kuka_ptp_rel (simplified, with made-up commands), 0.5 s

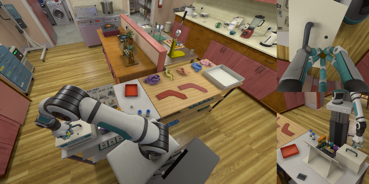R joints -41 52 83 0 44 -88, 528 401 213, 0 -1 -100, -62 78 -1, 19, tips 0 -18 146, 17 -6 146, 10 13 146, -10 14 146, -17 -6 146. Torso joints 896. Base. Camera 3 143 1018, 50 -40 -77, -62 -79 0

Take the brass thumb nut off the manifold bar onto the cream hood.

PTP_REL {A1 0.20, A2 3.94, A3 -0.99, A4 -0.03, A5 -2.94, A6 -0.17}
GRIP(3.7)
